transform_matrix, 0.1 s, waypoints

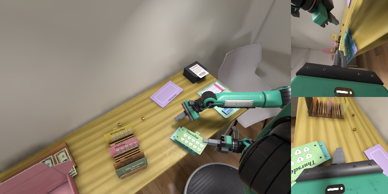R 490 70 74, 33 70 -64, 94 -18 29, 0. L 303 37 53, 75 66 -8, -7 -3 -100, 1. Base. Camera 134 478 983, 52 -31 -80, -59 -81 -6
right matrix: -0.088 0.939 0.332 0.490 0.694 -0.182 0.697 0.070 0.715 0.291 -0.636 0.074; gripper: 0.000
left matrix: 0.658 -0.074 0.750 0.303 -0.753 -0.033 0.657 0.037 -0.024 -0.997 -0.077 0.053; gripper: 0.001
base: 0.000 0.000 0.000

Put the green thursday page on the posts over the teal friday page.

right matrix: -0.087 0.939 0.332 0.490 0.694 -0.182 0.697 0.070 0.715 0.291 -0.636 0.074
left matrix: 0.662 -0.073 0.746 0.309 -0.749 -0.036 0.662 0.039 -0.022 -0.997 -0.079 0.051; gripper: 0.000
